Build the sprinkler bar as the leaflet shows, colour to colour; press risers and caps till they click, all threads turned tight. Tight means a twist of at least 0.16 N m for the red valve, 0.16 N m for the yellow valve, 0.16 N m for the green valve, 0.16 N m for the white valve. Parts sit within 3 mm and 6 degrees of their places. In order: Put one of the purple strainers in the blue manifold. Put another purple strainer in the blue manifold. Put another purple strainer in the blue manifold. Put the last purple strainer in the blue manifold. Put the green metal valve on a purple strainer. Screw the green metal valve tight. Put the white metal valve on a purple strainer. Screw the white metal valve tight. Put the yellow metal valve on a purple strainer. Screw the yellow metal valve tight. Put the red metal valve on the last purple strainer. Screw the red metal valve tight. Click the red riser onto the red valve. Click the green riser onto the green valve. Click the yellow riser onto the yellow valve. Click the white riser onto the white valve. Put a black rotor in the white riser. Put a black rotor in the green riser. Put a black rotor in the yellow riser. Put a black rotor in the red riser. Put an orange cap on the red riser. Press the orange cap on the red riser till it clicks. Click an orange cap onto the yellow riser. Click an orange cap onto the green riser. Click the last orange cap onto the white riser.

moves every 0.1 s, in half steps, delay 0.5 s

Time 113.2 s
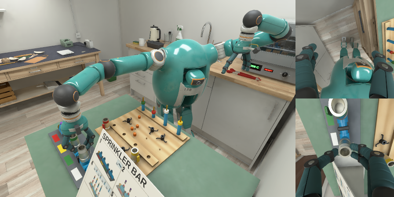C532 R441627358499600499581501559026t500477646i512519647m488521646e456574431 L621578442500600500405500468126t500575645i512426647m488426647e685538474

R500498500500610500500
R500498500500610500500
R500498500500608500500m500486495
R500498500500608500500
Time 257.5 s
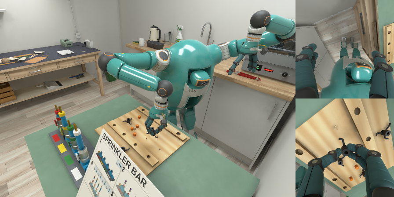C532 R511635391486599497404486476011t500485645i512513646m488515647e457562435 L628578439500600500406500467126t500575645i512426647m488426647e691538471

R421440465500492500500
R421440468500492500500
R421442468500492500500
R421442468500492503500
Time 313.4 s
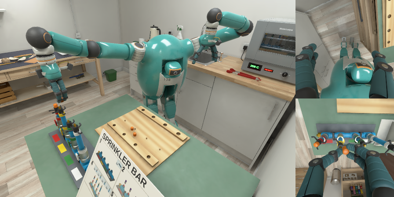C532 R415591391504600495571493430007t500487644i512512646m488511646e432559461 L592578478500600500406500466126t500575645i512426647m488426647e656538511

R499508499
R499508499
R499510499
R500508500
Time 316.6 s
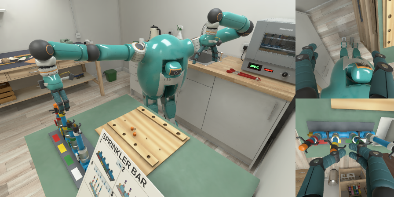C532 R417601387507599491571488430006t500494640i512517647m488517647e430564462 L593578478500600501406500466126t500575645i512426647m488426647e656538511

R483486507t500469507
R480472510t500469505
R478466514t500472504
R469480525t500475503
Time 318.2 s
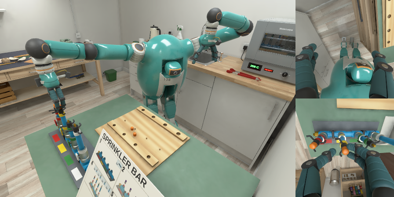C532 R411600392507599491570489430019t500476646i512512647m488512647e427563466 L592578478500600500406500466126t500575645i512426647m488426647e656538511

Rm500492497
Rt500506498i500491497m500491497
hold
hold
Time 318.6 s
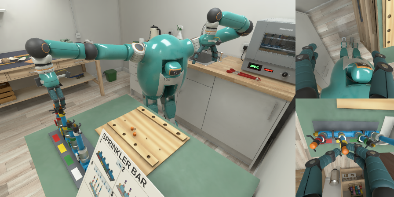C532 R411600392507599491570489430011t500482644i512511646m488510646e427563465 L592578478500600500406500466126t500575645i512426647m488426647e656538511

hold
Rt500503499i500496498m500496498
R497500503t500501500i500501500m500501500
Rt500498500i500502500m500502500
Rt500497500i500502500m500502500
Rt500495500i500503499m500503499
Rt500498500
Rt500502500
Rt500504500i500501500m500501500
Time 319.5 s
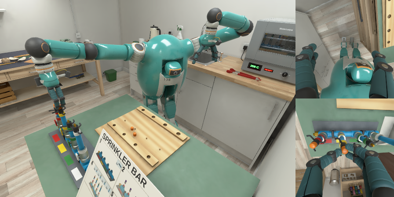C532 R411599392507599491570489430008t500485643i512511646m488510647e427563465 L592578478500600500406500466126t500575645i512426647m488426647e656538511

hold
hold
R501500499
hold
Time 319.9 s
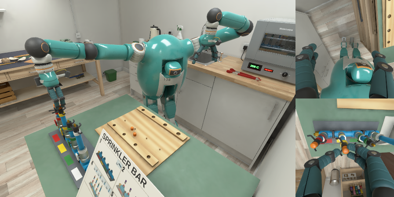C532 R410599392507599491570489430015t500481643i512514646m488513646e427563465 L592578478500600500406500466126t500575645i512426647m488426647e656538511

R503500500t500499500i500503500m500503500
Rt500497501i500505500m500506500
Rt500496501
Rt500497502i500503501
R503490500500502500500t500497502
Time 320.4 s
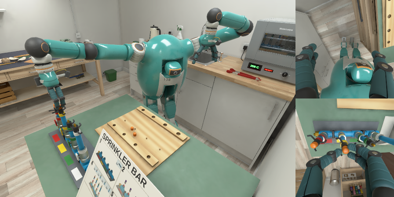C532 R411599392507599491570489430012t500485643i512514646m488514646e427563465 L592578478500600500406500466126t500575645i512426647m488426647e656538511

R507470502500504500500t500498501
R522472507500512500500
R546498516500524500500e472484541 Le499500499
R564524524501532501500
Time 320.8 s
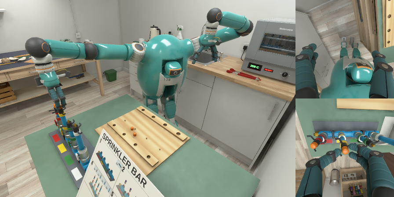C532 R411599392507599491570489430020t500482644i512519646m488519646e427563465 L592578478500600500406500466126t500575645i512426647m488426647e656538511

R571538528503534500500
R572544527501534499500
R572548527501536499500
R571548526501536499500
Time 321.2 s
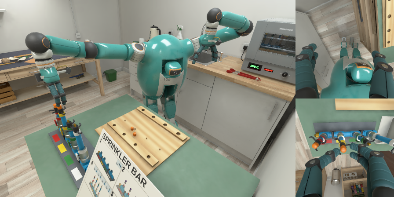C532 R415595393506599490565489425023t500480645i512520647m488519646e425561469 L592578478500600500406500466126t500575645i512426647m488426647e656538511

R569548524501536499500
R569550524501536499500
R569552524501536499500
R571552526501536499500
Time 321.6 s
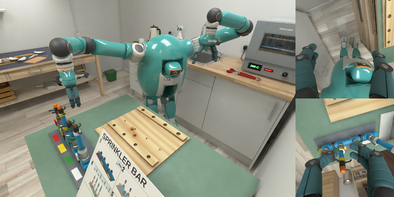C532 R428602398503599490547490412023t500479645i512520647m488520646e421558477 L592578478500600500406500466126t500575645i512426647m488426647e656538511

R571552526503536500500
R568552525503534500500
R569554524501536499500
R569554524501536499500
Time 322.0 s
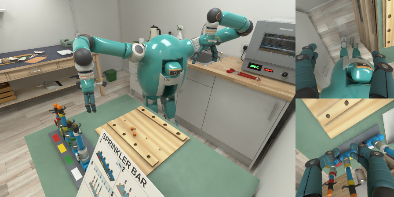C532 R445615405500600491518491402023t500479645i512520647m488520646e419556481 L592578478500600500406500466126t500575645i512426647m488426647e656538511

R568556525501536499500
R565554525501534499500e515530468
R560550522501530499500e518534466
R550542517501524499500e515536471
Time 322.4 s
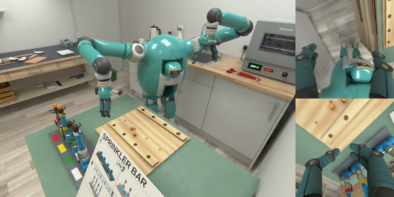C532 R461626411498600492492492401023t500479645i512520647m488520646e420561476 L592578478500600500406500466126t500575645i512426647m488426647e656538511

R536534514501518499500e511528479
R522520507500512500500e508514488
R508510503
hold
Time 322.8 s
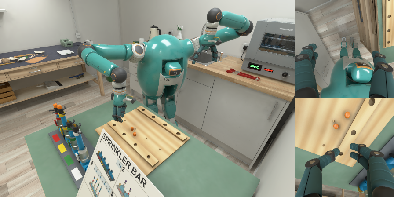C532 R475638416497600494466493406023t500479645i512520647m488520646e423569469 L592578478500600500406500466126t500575645i512426647m488426647e656538511

hold
R500500500
R509510495
R522528489497500500500
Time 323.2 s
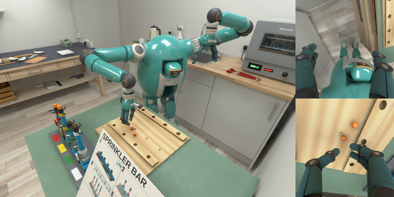C532 R483644419496600495455494411023t500479645i512520647m488520646e425573466 L592577478500600500406500466126t500575645i512426647m488426647e656538511

R525538489
R515540492
R506532498t500505500i500494500m500496501
R500516500
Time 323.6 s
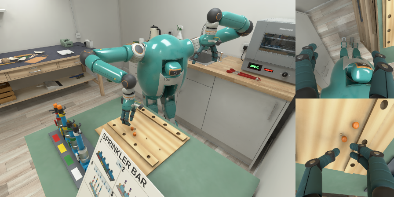C532 R483645419496600495455494411023t500479645i512520647m488520646e426574465 L592578478500600500406500466126t500575645i512426647m488426647e656538511

R500506500t500505500i500494500m500496500
R500502500t500505500i500495500m500494500
Rt500502499i500497499m500497499
Rt500506498i500495498m500495498
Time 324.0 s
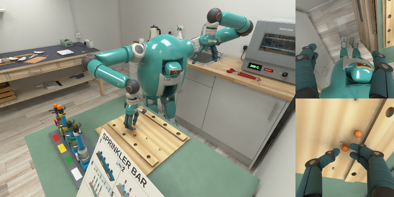C532 R487653417496600494455493411023t500480645i512520647m488519646e428579462 L592578477500600500406500466126t500575645i512426647m488426647e656538511

Rt500508496i500494497m500493497
Rt500508497
hold
Rt500505498i500497499m500495498
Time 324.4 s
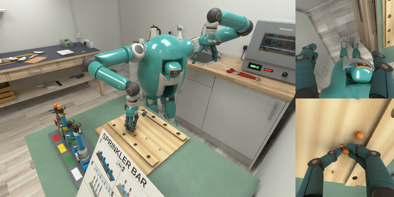C532 R487654417496600494455493411012t500485645i512513647m488515647e428580462 L592578478500600500406500466126t500575645i512426647m488426647e656538511

Rt500503499i500498500m500496499
R490488501
R474468501
R452450503i500497499
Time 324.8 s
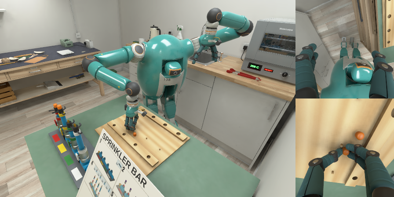C532 R487654417496600494455493411007t500488644i512510645m488513646e428580462 L592578478500600500406500466126t500575645i512426647m488426647e656538511

R428442503
R412440503
R409438503
R408440504500502500500
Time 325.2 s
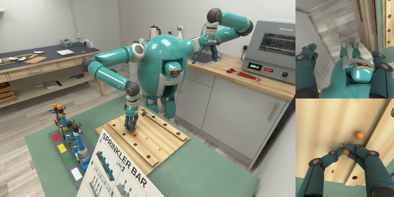C532 R485652417496600494455493411007t500487645i512511646m488513646e427577464 L592578478500600500406500466126t500575645i512426647m488426647e656538511

R406442503
R406444503
R405444504
R405444504
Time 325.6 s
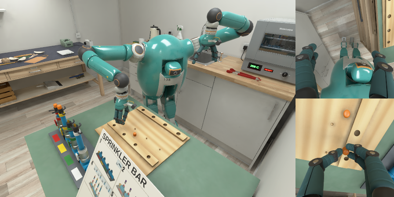C532 R468640417496600494455493411007t500487645i512510646m488513646e420562476 L592578478500600500406500466126t500575645i512426647m488426647e656538511

R405444504
R406444503
R406446503
R405446504500500500500
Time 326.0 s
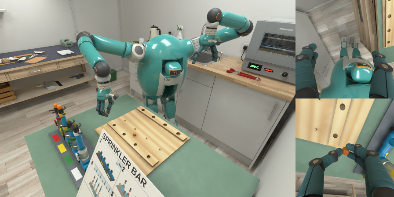C532 R448627418496600494454493411007t500487645i512510646m488513646e419549489 L592578478500600500406500466126t500575645i512426647m488426647e656538511

R403446505
R405446504
R403446503
R409450503
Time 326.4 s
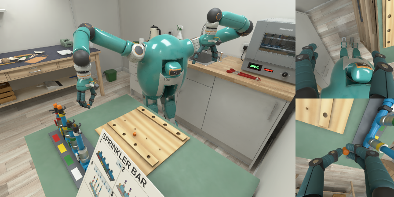C532 R427614419496600494454493411007t500487645i512510646m488513646e419542496 L592578478500600500406500466126t500575645i512426647m488426647e656538511

R415454503t500505498i500496498m500495498
R426460501t500506498i500495498m500494498
R445470501
R466482501
